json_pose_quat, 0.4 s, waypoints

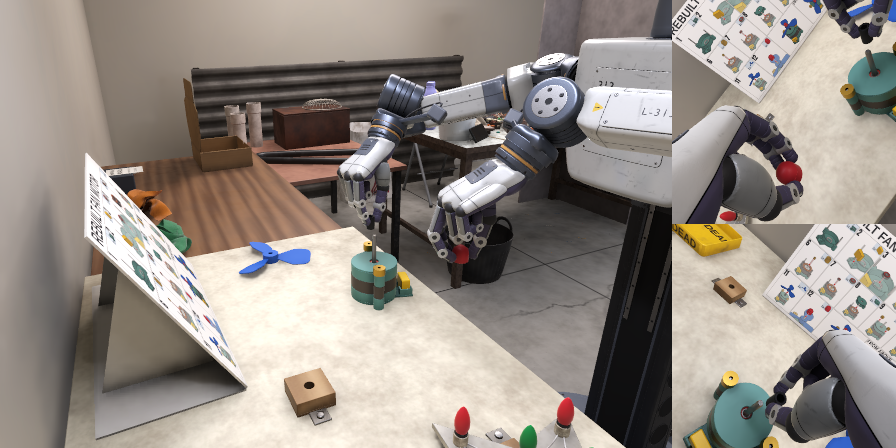R 578 -119 152, -1 13 -99, 97 25 2, 3, tips 16 33 124, 16 56 125, 6 45 63, -10 42 56, -22 42 51. L 532 78 162, 0 0 -100, -92 39 0, 17, tips 15 -31 124, 24 -63 125, 6 -63 125, -10 -43 56, -22 -42 51. Base. Camera 942 578 462, -36 -85 -38, -92 40 -2
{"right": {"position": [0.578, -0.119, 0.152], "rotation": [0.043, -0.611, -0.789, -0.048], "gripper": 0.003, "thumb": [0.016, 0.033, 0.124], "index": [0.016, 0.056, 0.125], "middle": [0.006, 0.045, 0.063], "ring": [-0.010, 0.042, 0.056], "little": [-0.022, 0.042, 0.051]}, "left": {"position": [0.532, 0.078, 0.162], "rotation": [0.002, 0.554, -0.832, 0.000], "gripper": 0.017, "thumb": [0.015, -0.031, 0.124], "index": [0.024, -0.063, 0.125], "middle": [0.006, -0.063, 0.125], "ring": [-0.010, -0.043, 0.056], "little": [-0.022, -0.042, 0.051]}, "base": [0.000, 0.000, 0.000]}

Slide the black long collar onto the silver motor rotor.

{"right": {"position": [0.576, -0.113, 0.147], "gripper": 0.000, "thumb": [0.017, 0.042, 0.121], "index": [0.018, 0.048, 0.122], "ring": [-0.011, 0.043, 0.055], "little": [-0.021, 0.041, 0.051]}, "left": {"rotation": [0.002, 0.554, -0.833, 0.000], "gripper": 0.002, "thumb": [0.016, -0.040, 0.122], "index": [0.023, -0.057, 0.123], "middle": [0.006, -0.058, 0.123], "ring": [-0.011, -0.043, 0.056], "little": [-0.021, -0.041, 0.051]}}
